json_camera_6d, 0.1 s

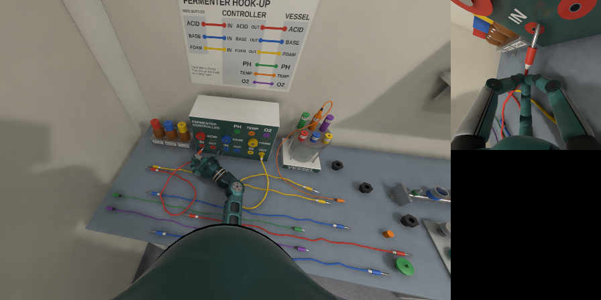R -142 52 789, -67 -20 71, 30 80 51, 1, tips 0 -11 154, 6 3 153, -7 4 153. Base. Camera 695, 0 -61 -79
{"arm": {"position": [-0.142, 0.052, 0.789], "rotation": [0.672, -0.561, 0.482, 0.304, 0.804, 0.512], "gripper": 0.001, "thumb": [0.000, -0.011, 0.154], "index": [0.006, 0.003, 0.153], "middle": [-0.007, 0.004, 0.153]}, "base": [0.000, 0.000, 0.000]}

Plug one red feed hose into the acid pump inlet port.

{"arm": {"position": [-0.133, 0.051, 0.784], "rotation": [0.673, -0.561, 0.482, 0.304, 0.804, 0.512], "gripper": 0.025, "thumb": [0.000, 0.014, 0.138], "index": [-0.023, -0.013, 0.130], "middle": [0.019, -0.011, 0.131]}, "base": [0.000, 0.000, 0.001]}
